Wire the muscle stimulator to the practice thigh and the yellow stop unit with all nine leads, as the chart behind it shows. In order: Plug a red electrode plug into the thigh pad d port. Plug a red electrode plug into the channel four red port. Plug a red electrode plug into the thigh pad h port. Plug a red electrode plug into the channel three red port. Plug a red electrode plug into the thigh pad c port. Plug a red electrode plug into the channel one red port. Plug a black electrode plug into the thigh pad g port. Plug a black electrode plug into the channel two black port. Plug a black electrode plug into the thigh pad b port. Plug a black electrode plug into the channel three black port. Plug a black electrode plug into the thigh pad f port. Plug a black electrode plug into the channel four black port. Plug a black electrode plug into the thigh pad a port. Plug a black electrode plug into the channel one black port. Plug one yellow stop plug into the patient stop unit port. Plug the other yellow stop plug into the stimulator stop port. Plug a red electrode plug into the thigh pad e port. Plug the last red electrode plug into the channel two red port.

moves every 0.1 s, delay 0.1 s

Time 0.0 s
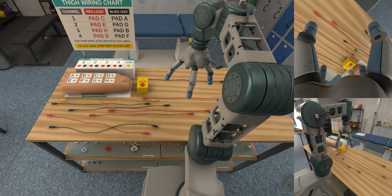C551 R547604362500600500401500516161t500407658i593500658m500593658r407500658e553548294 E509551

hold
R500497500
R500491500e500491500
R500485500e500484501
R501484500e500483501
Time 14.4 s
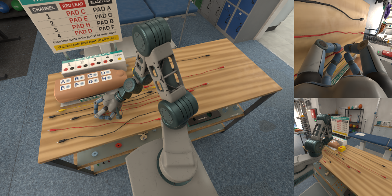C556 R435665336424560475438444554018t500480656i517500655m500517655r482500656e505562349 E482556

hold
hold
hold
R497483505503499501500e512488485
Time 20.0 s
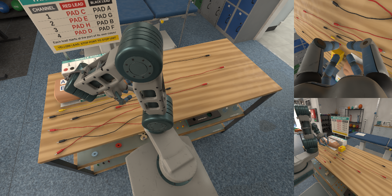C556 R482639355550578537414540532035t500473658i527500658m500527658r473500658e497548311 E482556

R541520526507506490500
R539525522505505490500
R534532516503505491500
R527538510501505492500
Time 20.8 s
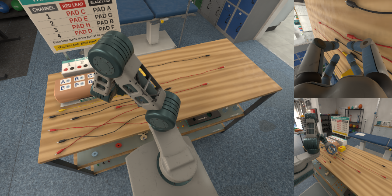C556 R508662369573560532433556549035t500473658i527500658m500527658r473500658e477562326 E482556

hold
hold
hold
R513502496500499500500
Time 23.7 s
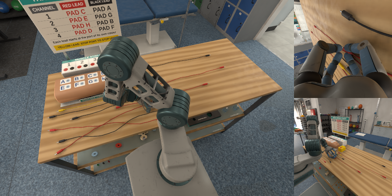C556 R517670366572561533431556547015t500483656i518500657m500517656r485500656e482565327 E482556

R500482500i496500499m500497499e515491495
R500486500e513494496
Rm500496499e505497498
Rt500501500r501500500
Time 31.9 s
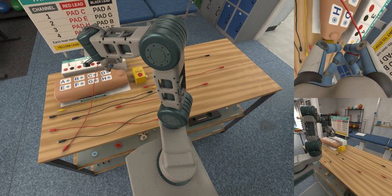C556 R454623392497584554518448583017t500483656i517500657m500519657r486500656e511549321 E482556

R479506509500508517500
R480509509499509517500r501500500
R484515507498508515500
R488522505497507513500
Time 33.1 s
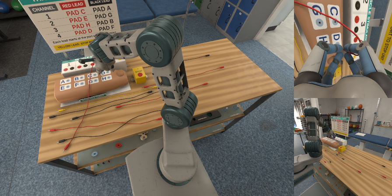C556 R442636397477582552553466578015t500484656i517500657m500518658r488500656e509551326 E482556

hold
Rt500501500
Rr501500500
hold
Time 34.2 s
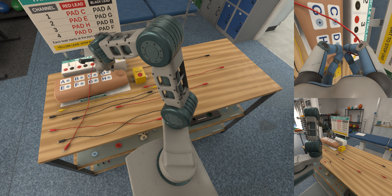C556 R442636397477582552553466578014t500485656i516500658m500518658r489500656e509551326 E482556

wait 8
R500507500
R500513500501499500500
R499516500
R499515499
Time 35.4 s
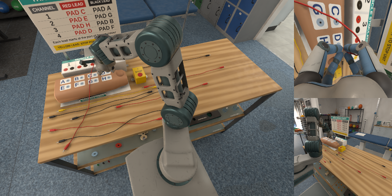C556 R442639397476582552552466578014t500485656i516500658m500518658r489500656e509552327 E482556

R500512499
R500508500
R501504500
hold
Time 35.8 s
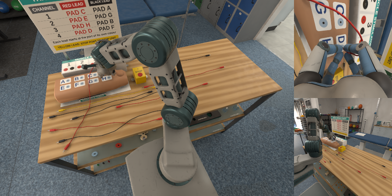C556 R441644397476582552552465578014t500485656i516500658m500518658r489500656e506553328 E482556

R500500500
hold
hold
hold
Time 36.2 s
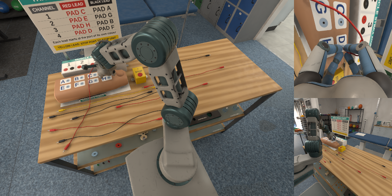C556 R441644397476582552552465578014t500485656i516500658m500518658r489500656e506553328 E482556

hold
hold
hold
hold
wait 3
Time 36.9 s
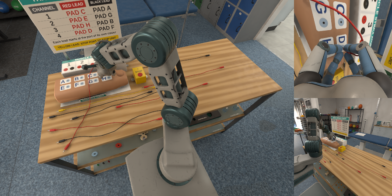C556 R441644397476582552552465578014t500485656i516500658m500518658r489500656e506553328 E482556

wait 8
Rt500501500i493500497m500492497r502500499
R500500501500501499500t500502499i492500496m500492496
R500501502m500491496r503500498
R500502502r502500499
hold
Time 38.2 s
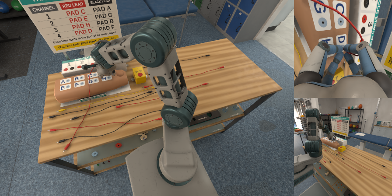C556 R442645397477582553553465577012t500486656i516500657m500518658r490500655e506553328 E482556

R501501501i492500497
R500502501
R500502500
hold
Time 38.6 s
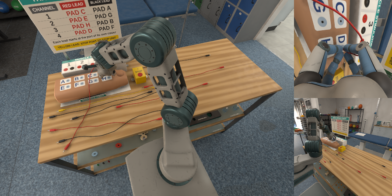C556 R442645398477582553553465577012t500486656i516500658m500518658r490500655e505554329 E482556

hold
hold
R499501500
R497502499
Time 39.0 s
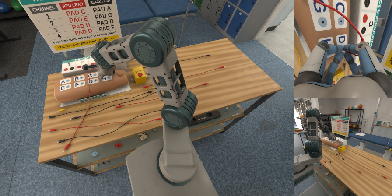C556 R442645398477582553553465577012t500486656i516500658m500518658r490500655e505554329 E482556

hold
R499502500
R502502501
R504502502t500499500i495500497m500494497r499500500
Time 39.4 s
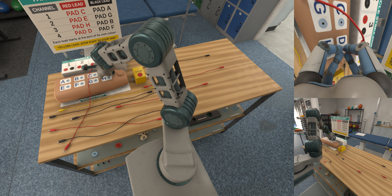C556 R441646398477582553553465577013t500486656i516500658m500518658r490500655e504554329 E482556

hold
Rt500501500i493500497m500492497r501500500
Ri492500496m500491496r503500499
hold
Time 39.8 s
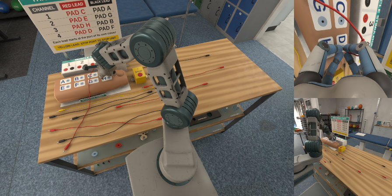C556 R442646398477582553553465577013t500486656i516500657m500518658r490500655e505554329 E482556

Rm500492496r502500499
R499501500i492500497
R497501499
R497501499
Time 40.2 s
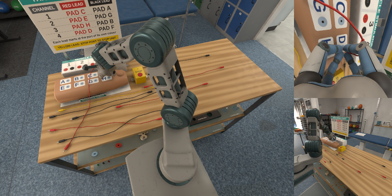C556 R441646398477582553553465577013t500486656i516500657m500518658r490500655e505554329 E482556

hold
R501502500
R503502501
R504502502t500499500i495500498m500494498r499500501
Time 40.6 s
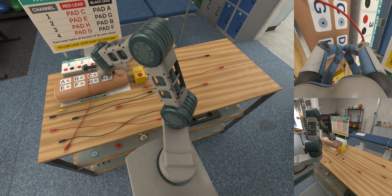C556 R441646398477582553553465577013t500486656i515500657m500518658r490500655e505554329 E482556

Rt500501499i493500496m500491496r502500499
R500501501r502500499
R499501500i493500497m500491496
R499501499
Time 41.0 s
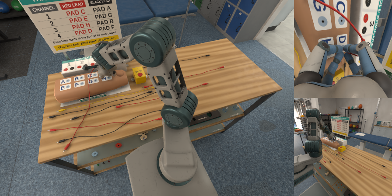C556 R442646398477582553553465577013t500486655i515500657m500518658r491500655e505554329 E482556

hold
R499501500
hold
hold
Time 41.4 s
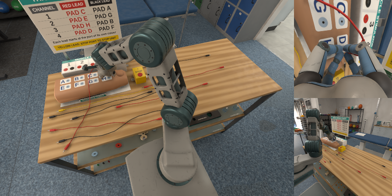C556 R441646398477582553553465577013t500486655i515500657m500518658r491500655e505554329 E482556

Rt500501500r501500499
Rt500498501i498500498m500496498r497500501
Rt500493502i505500500m500502499r490500502
R500500500t500490501i509500500m500506499r486500502
Ri509500501m500506500r488500502
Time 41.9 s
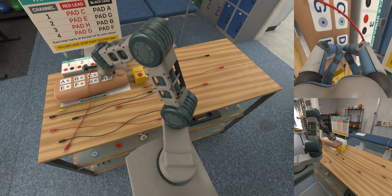C556 R441647398477582553553465577016t500484657i516500657m500519658r487500656e505554329 E482556

Rt500495500i508500500m500505500
Ri503500500m500502500
Rr496500501
Ri499500500
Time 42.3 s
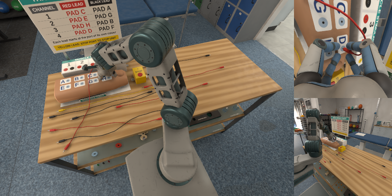C556 R441646398477582553553465577030t500476657i525500657m500525657r478500657e505554329 E482556

Rr496500501
R500499501r495500501
R500498503499500498500
R499498505499500495500
R498498507499500494500r499500500
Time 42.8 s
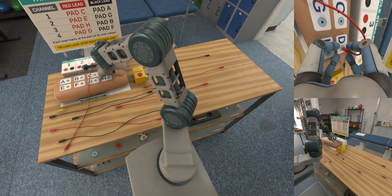C556 R441646398479583552552464578031t500475657i525500657m500525657r474500657e504554329 E482556

R497497506499500495500r501500500
Rr502500500
hold
hold
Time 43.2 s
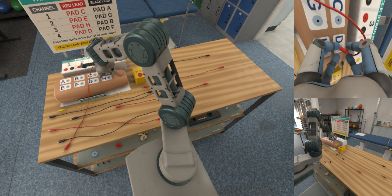C556 R441645400484585551550462578031t500475657i524500657m500525657r474500658e501555330 E482556

hold
hold
Rt500505500i495500500m500495500r506500500
Rt500503500i498500499m500498499r503500499
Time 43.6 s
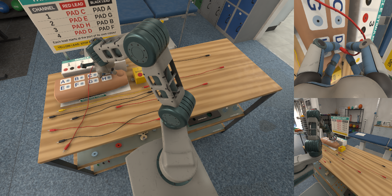C556 R441645400484584551550462578030t500475657i524500657m500525657r475500658e501555330 E482556

Rt500506497i490500495m500489495r511500495
Rt500504500i496500500m500496500r505500500
Ri498500501m500495501r502500501
Ri505500502m500506502r500500502
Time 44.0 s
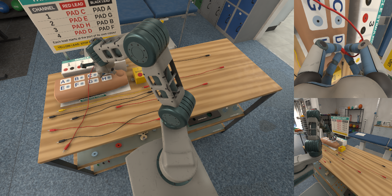C556 R441645400484584551550462578018t500482656i518500656m500518656r483500656e501555330 E482556

R500501500t500503501m500505501r503500501
Rt500501500i499500500m500498500r501500500
Rt500506497i487500495m500486495r510500495
Rt500503500i496500500m500496500r502500500
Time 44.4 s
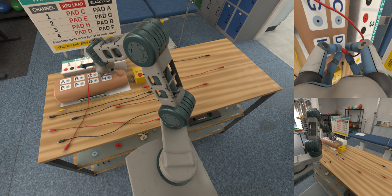C556 R441645400484584551550462578017t500484657i520500657m500520657r485500657e501555330 E482556

Rt500499500i501500500m500499500r500500501
Rt500505497i491500495m500490495r508500496
Rt500513493i479500489m500479489r520500489
Rt500516491i475500485m500475484r524500484
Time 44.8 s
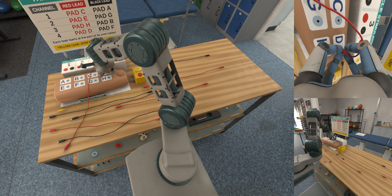C556 R441645400484584551550462578009t500488655i517500656m500516656r489500656e501555330 E482556

Rt500511494i479500489m500480488r519500488
Rt500507496i484500491m500484491r514500491
Ri484500492r514500492
hold
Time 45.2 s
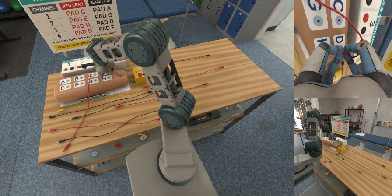C556 R441645400484585551550462578007t500489655i517500656m500515656r490500655e501555330 E482556

R500501500
hold
R500502501
R500503502
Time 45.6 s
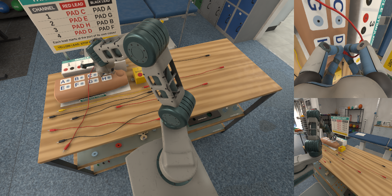C556 R441645400484584551550462578007t500490655i517500656m500515656r490500655e501555330 E482556

R500504503t500508496i482500491m500483491r515500491
R500505502t500510495i479500489m500480489r518500489
R500507502t500512494i477500487m500478487r520500487
R500508502t500512493i476500485m500476485r521500486
